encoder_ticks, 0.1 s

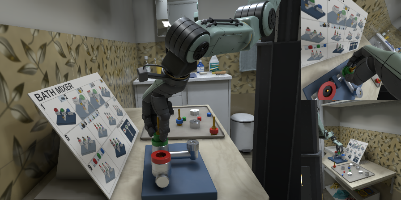R joints 7 43 45 -35 -101 108, 683 -191 120, 0 1 -100, -46 -89 -1, 28, tips 18 32 149, 31 79 149, 8 80 150, -13 51 68. Torso joints 753. Base. Camera 1104 140 337, -75 -62 -23, -63 78 -7
2123,2539,2562,1654,904,3274,28,18,32,149,31,79,149,8,80,150,-13,51,68,753,0,0,2048

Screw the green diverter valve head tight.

2119,2487,2658,1634,924,3164,35,18,29,149,31,82,150,8,84,149,-13,51,68,753,0,0,2048
